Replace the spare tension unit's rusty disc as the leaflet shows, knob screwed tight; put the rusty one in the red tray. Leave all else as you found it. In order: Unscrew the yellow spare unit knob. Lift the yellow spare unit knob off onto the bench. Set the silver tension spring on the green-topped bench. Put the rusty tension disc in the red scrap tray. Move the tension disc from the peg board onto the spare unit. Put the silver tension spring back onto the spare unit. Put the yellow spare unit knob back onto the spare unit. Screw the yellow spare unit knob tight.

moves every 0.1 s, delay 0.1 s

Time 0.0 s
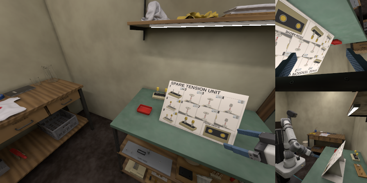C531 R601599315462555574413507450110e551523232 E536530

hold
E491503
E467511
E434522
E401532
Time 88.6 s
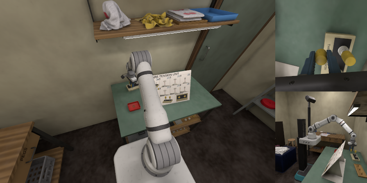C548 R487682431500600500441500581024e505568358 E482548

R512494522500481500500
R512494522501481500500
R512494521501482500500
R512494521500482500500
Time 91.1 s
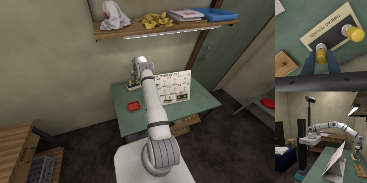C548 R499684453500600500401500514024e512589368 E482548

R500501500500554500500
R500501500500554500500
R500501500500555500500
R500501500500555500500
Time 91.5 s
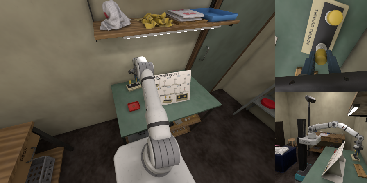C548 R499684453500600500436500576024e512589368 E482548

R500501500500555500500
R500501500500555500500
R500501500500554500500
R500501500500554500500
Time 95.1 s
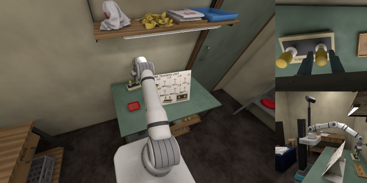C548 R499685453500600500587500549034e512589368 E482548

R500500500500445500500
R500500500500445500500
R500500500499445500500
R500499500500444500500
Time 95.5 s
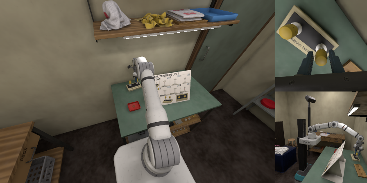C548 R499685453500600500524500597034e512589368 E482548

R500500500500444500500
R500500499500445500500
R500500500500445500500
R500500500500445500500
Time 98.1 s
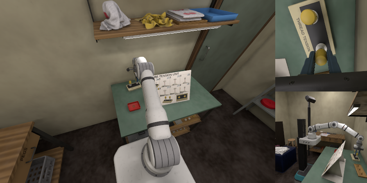C548 R499685453500600500476500597025e512589368 E482548

R499500500500556500500
R499500500501556500500
R499500500501555500500
R500500500501555500500
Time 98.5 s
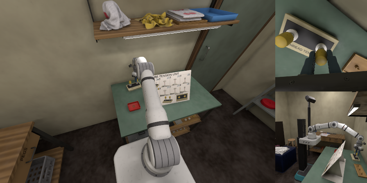C548 R499685453500600500564500577025e512589368 E482548

R500500500500556500500
R500500500500556500500
R500500500500555500500
R500500500500555500500
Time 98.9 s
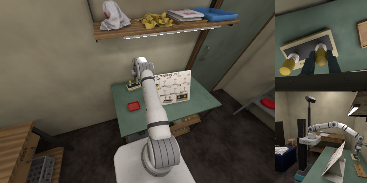C548 R499685453500600500600500505025e512589368 E482548

R500500500500556500500
R500500500500556499500
R500500500500555499500
R500500500500555500500
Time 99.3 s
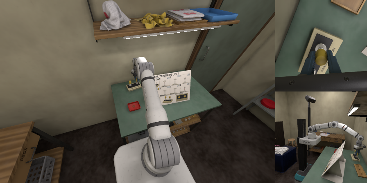C548 R499685453500600500572500430025e512589368 E482548

R500500500500555500500
R500500500500556499500
R500500500500556500500
R500500500500555500500
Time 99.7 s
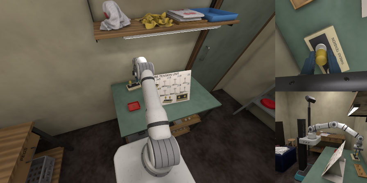C548 R499685453500600500497500400025e512590368 E482548

R500500500500548500510
R500500500500510500500
R500500500500468500500
R500500500500448500500
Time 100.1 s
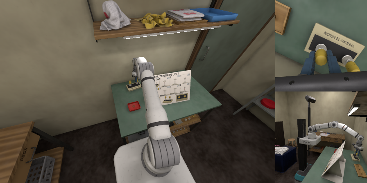C548 R499685453500600500445500416025e512590368 E482548

R500499499500445500500
R500499499500445500500
R500499500500444500500
R500500500500444500500
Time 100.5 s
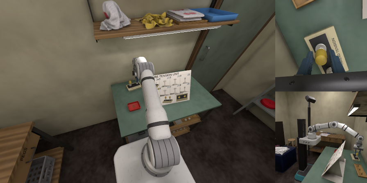C548 R499685453500600500521500402035e512589368 E482548

R500500500500445500500
R500499500500445500500
R500499500499444500500
R500500500499444500500
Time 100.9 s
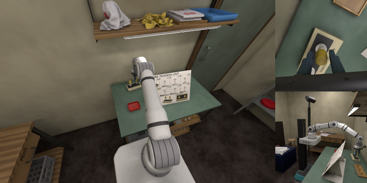C548 R499685453500600501586500450035e512589368 E482548

R500500500500445500500
R500500499500445500500
R500499499500445500500
R500500500500445500500
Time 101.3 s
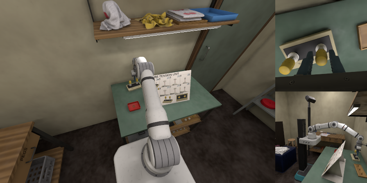C548 R499685453500600500595500530035e512589368 E482548

R500500500500445500500
R500500500500444500500
R500499500500444500500
R500499500500445500500
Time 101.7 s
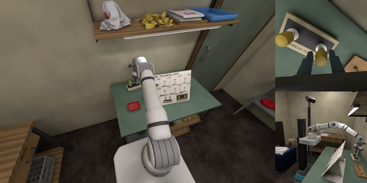C548 R499685453500600500543500590035e512589368 E482548

R500500499500445500500
R500500499500445500500
R500500500500444500500
R500499500500444500500
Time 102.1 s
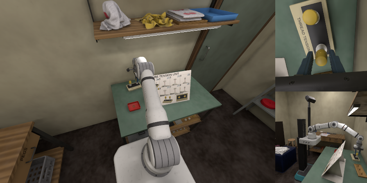C548 R499685453500600500463500593035e512589368 E482548

R501500500500445500500
R501500500500445500500
R500500500500448500500
R500499500500467500500
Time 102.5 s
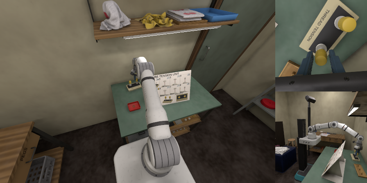C548 R499685453500600500411500545035e512589368 E482548

hold
hold
R500500500500500500465
hold
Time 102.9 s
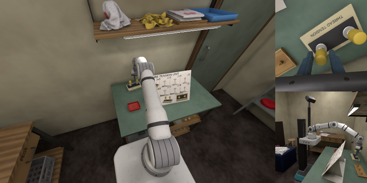C548 R499685453500600500400500507035e512589368 E482548

hold
hold
hold
hold
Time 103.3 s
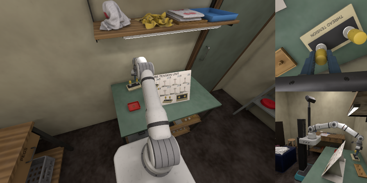C548 R499685453500600500400500507024e512590368 E482548

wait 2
R500500499500523500500
R500500499500546500500
R500500499500555500500
R499500499500556500500
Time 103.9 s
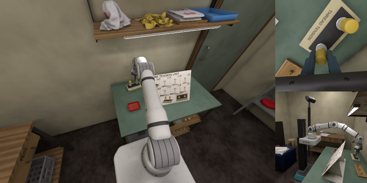C548 R499685453500600500412500548024e512589368 E482548

R499500499500556500500
R499500499500555500500
R499500500500555500500
R499500500500555500500
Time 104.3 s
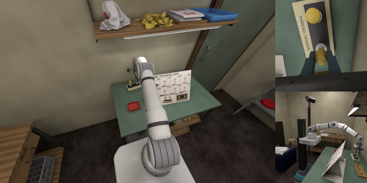C548 R499685453500600500476500597024e512589368 E482548

R499500500500555500500
R499500500500556500500
R499500500500556499500
R499500500500555499500
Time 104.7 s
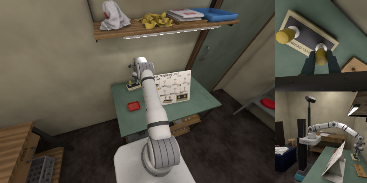C548 R499685453500600500555500583024e512589368 E482548

R499500500501555500500
R499500500501556500500
R499500500501556500500
R500500500500555500500
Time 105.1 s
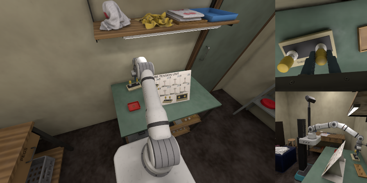C548 R499685453500600500597500526024e512589368 E482548

R500500500500555500500
R500500500500555500500
R500500500500556500500
R500500500500556500500
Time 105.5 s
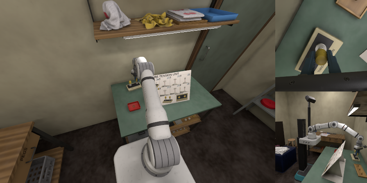C548 R499685453500600500579500438024e512589368 E482548

R500500500500555500500
R500500500500555499500
R500500500500556499500
R500500500500556500500
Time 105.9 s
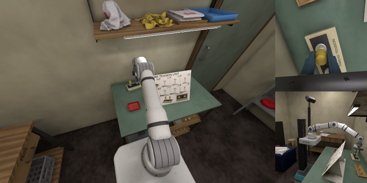C548 R499685453500600500508500400024e512590368 E482548

R500500500500555500500
R500500500500548500510
R500500500500510500500
R500500500500468500500
